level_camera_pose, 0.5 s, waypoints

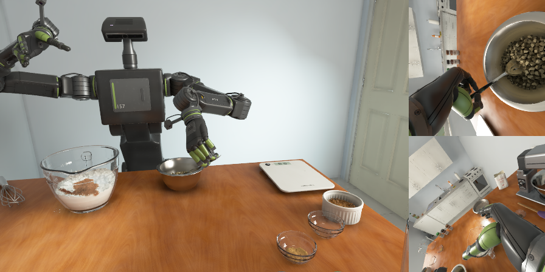R -454 -41 783, 78 40 -48, -57 13 -81, 96, tips 15 -12 123, 21 106 124, 4 106 125, -13 107 122, -28 104 102. L 16 295 715, 61 79 -6, 29 -15 95, 0, tips 17 -34 107, 19 -54 107, 6 -43 71, -11 -38 105, -21 -40 57. Camera 383, -1 28 96, 100 2 0
R386490446578540452443513419096t500500500i500500500m500500500r500500500l500500500 L504574429561579494529485595000t500500500i500500500m500500500r500500500l500500500

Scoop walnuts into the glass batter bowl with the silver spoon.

L504577429541591502532484593000t500496498i501503498r501499503
